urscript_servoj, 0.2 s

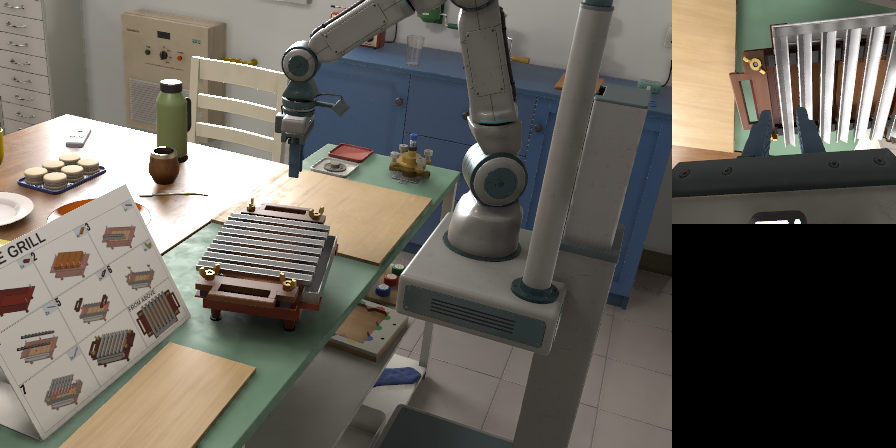R joints -25 10 -9 118 2 52 0, 446 119 242, 0 0 -100, -26 97 0, 27. Torso joints 500. Base. Camera -164 1429 802, 33 -84 -43, -92 -39 7
servoj([-0.4332, 0.1742, -0.1491, 2.0528, 0.0324, 0.9131, 0.0055])
rq_move(194)
set_torso([0.500])
set_base([0.000, 0.000, 0.0000])

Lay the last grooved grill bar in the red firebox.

servoj([-0.4399, 0.0725, -0.1474, 2.1001, 0.0128, 0.9718, 0.0237])
set_base([0.000, 0.000, 0.0002])
